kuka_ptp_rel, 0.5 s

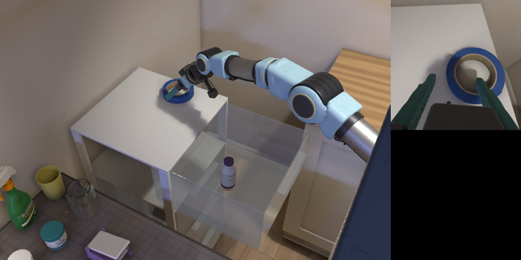R joints 19 68 4 39 3 34 -10, 1016 -387 928, 62 -11 -78, -19 -98 -1, 66. Torso joints 655. Camera 387 495 1796, 38 -60 -70, -86 -51 -3

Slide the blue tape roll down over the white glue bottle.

PTP_REL {A1 -0.32, A2 -3.12, A3 -0.85, A4 7.18, A5 -0.49, A6 1.70, A7 0.91}
